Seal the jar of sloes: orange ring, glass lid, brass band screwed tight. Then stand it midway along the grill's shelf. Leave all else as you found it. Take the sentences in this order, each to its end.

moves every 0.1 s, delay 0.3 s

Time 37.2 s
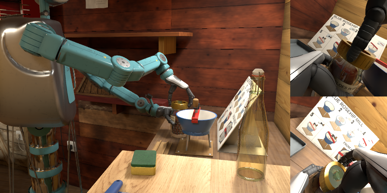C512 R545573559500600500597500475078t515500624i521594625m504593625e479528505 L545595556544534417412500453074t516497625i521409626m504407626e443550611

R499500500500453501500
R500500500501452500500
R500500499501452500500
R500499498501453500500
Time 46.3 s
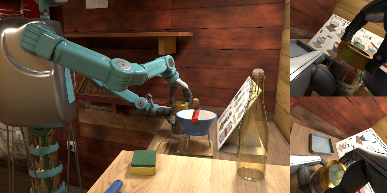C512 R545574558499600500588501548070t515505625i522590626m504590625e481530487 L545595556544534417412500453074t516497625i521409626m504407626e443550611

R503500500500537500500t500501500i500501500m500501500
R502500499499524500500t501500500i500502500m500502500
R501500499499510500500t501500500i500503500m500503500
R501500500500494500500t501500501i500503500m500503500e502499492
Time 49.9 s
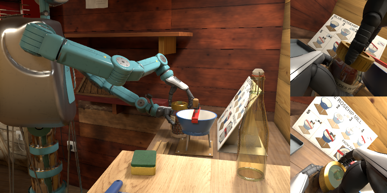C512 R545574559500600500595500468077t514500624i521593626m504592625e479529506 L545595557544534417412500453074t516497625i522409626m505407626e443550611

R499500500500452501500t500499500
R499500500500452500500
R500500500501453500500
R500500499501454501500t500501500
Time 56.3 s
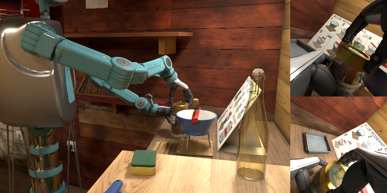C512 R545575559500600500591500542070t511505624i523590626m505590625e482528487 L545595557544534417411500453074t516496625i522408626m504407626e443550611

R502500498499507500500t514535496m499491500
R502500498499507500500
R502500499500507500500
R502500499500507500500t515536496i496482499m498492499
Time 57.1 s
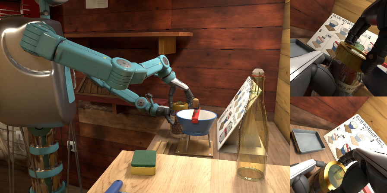C512 R545575558500600500597500524070t510504624i523588626m505589625e482529490 L545595556542535416411499455074t515496625i521408626m505406626e444549612

Lt504471498
hold
hold
R502500501500505500500t513536495i496482499
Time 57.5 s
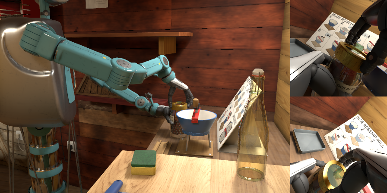C512 R544575558500600500597500525070t514503624i522589626m503588625e482529489 L544595556540535415410498457074t514496625i521408625m505406626e444549613

R503500502500510500500 Lt505471498i499523500m499513500
R504500502500511500500
R503500501500508500500t513534497m501495500
R503501501500504499500t507517500i498492500m500498500
R502501501500501499500t501500500i500501500m500501500
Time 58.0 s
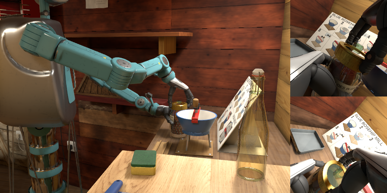C512 R544575559499600500598501519070t513503624i522588626m503587625e482529491 L544594557540535415410498457074t514496625i521408626m504406626e444549614

R502500501500500500500t501500500i500502500m499502500
R501498501t502500500i500503500m500503500
R500492502t502501500i500503500m500504500
R499485502t503500500i500504500m500504500
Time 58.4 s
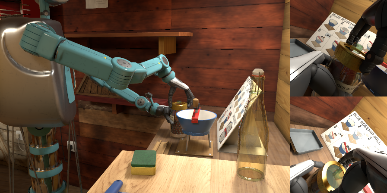C512 R545575558500600500598500518073t512500624i521588626m503587625e482529492 L544594557540535415410499457074t515496625i520408626m504406627e444549614

R500479501t503494500i500509500m500509500
R500475501t503494501i500507500
R499481500t502497501m501506500
R500490500t501501500
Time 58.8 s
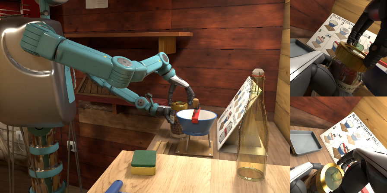C512 R545571559500600500599500517079t513498624i521592626m503591625e482528492 L545595556542535416410500455074t516496625i521408626m504407627e444549613

hold
hold
hold
hold
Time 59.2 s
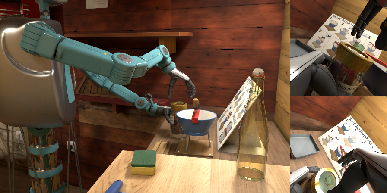C512 R545564559500600500599500517089t516495624i521598626m504598625e483525492 L545595556542535416411500455074t516497625i521409626m504407627e443549612

hold
R500501501
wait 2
R500499499 L500499500
R499496493500499499500 L500494500
R499493487500498498500 L501486500499500500500e496503507
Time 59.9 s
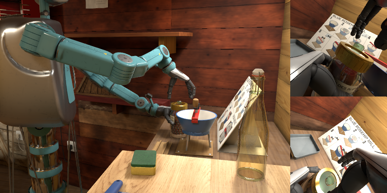C512 R545565559500600500599500517089t516495624i521598626m504598625e483525492 L545595556542535416411500455074t516497625i521409626m504407627e444549612

R498491481501497498500 L501479499e503493516
R496485470501496497500 L501474498499496499500t506470498m501511499
R495479458501495495500e497497450 L499476501500491500500
R493476451501493494500e493495442 L497473504501486501500
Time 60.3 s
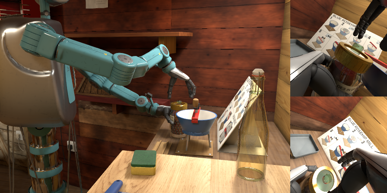C512 R545563556501600500598499518089t516495624i521598626m504598625e483525489 L545593557542535416411499455074t514497624i519409626m503407627e442551613

R490476449501492493500e488494441 L496469505501483501500
R486477449500491492500 L495462506500482501500
R484479450500490491500 L496456508500482500500
R481480450500489490500 L496449510500482499500e500498504
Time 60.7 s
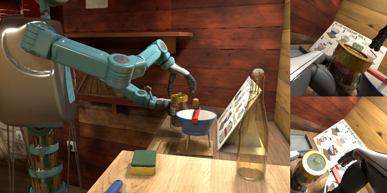C512 R544556541508600502596492525089t516495624i521598626m504598625e482524470 L545583557552534422417500445074t515497625i519409626m503407626e447543622

R479481450500489490500 L496445512500482499500e494511496
R479481452500489490500 L496442515500482500500e494514491
R481483456499490490500 L496442517500483500500e499507489
R486487465499492492500 L497442517499484499500e504500488
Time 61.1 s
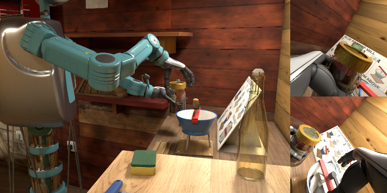C512 R538547520521598504590479539089t516495624i521598626m504598625e472522445 L544567561570535438434500425074t515497625i519409626m503407626e448539626

R491491476499495495500 L498442517499485498500e508494488
R495495488500497498500 L498441518500486498500e511489488
L498442519500487499500
R499500500500500500500 L499442519500487499500
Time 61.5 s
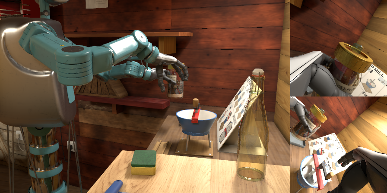C512 R531540502534594507580467551089t516495624i521598626m504598625e456514426 L542545568583536457454499411074t515497625i519409626m503407626e447542622

L499442518500488498500e513485481
L499442519500488498500e511489475
L498444519500488499500
L498444520500489499500e516468491
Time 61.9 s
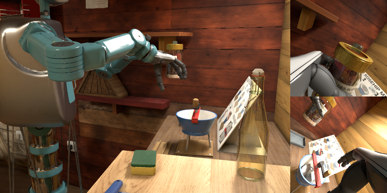C512 R530538499536593508578466553089t516495624i521598626m504598625e453512423 L542523576589536473471500404074t515497625i519409626m503407626e452536617

R500499500 L498444520500489499500e516459498
L499445520500490500500e514455502
L499445518500490500500e512452502
L498445519500490500500e509454499
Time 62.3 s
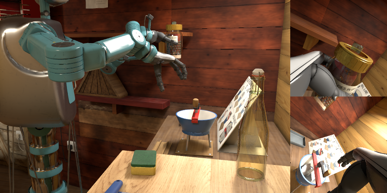C512 R530538499535593508578466553089t516495624i521598626m504598625e453512423 L541501584593535488487500401074t515497625i519409626m503408626e458528610

L498445519500491500500e506457494
L498446519500492500500e503459493
L498450517500492499500e500460495
L498461513501494499500
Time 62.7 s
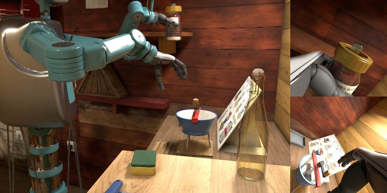C512 R530538499535593508578466553089t516495624i521598626m504598625e453512423 L542479593594535502502500400074t515497625i519409626m503408626e463509610

L498472509501496500500
L498485505
hold
Lt504469498i501522500m500511499
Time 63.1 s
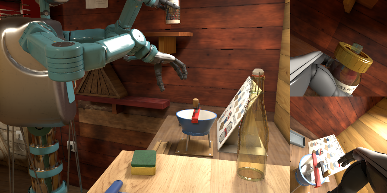C512 R530538499535593508578466553089t516495624i521598626m504598625e453512423 L541460601593535512512500401074t515497625i519409626m503408626e463493608

hold
hold
hold
hold
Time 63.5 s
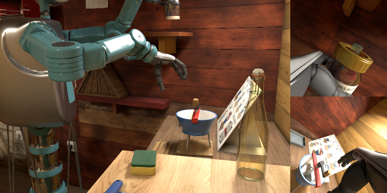C512 R530538499535593508578466553089t516495624i521598626m504598625e453512423 L541457602593535513514501401074t515497625i519409626m503408626e463491607

R498499499 L498497499
hold
hold
hold
hold
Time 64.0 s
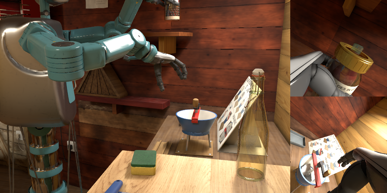C512 R530538499535593508578466553089t516495624i521598626m504598625e453512423 L541457602593535513514501401074t514497625i520409626m503407626e463491607

B500500504
B500500512
B499499522
B499499531
B499499538
B499498546
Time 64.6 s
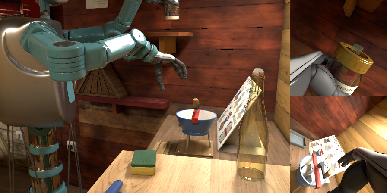C512 R530538501535593508577466554089t516495624i521598626m504598625e455512424 L540457604593535515515501401074t514497624i520409626m503408626e462491608

B498498553
B498498560
B498498565
B498497571
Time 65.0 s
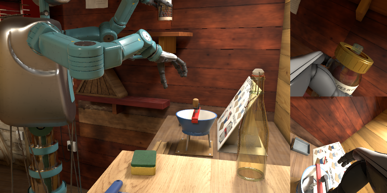C512 R534538517534593512570466562089t516495624i521598626m504598625e467512431 L532457621590535525526501404074t514497625i520409626m503408626e454491616

B498497575
B498497578
B498497580
B497497581
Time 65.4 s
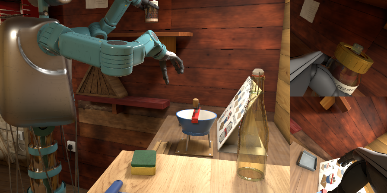C512 R535538545531593518557466575089t516495624i521598626m504598625e487512448 L513457646584535542545501411074t514497625i520409626m503408626e437491626

B497498581
B498498581
B498497579
B498497577
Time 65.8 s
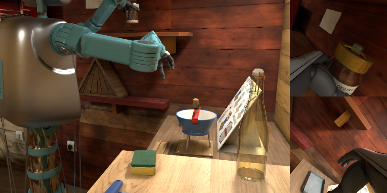C512 R529538579526593525537466586089t516495624i521598626m504598625e506512473 L483457672571535561565500424074t514497625i520409626m503408626e415491634

B498497573
B498497569
B498498563
B498498557
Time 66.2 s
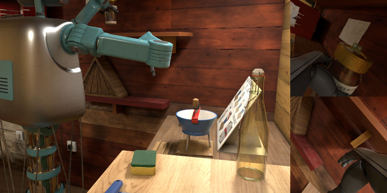C512 R516538610519593531515466593089t516495624i521598626m504598625e518512502 L449457690554535576581500442074t514497625i520409626m503408626e391491636

B499498550
B499499543
R501500499 B499499535
B499499526
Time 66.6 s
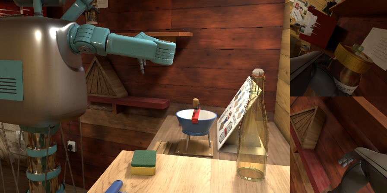C512 R499538633512593534497466594089t516495624i521598626m504598625e523512527 L418457697539535585591500459074t514497624i520409626m503408626e372491634

B499499518
B500500509
hold
hold
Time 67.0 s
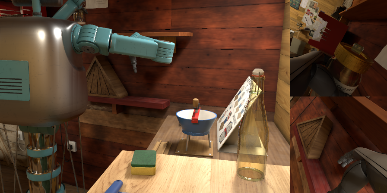C512 R488538644509593535487466593089t516495624i521598626m504598625e523512541 L400457699529535589595500469074t514497624i520409626m503407626e362491631

Lt506469498
hold
hold
hold
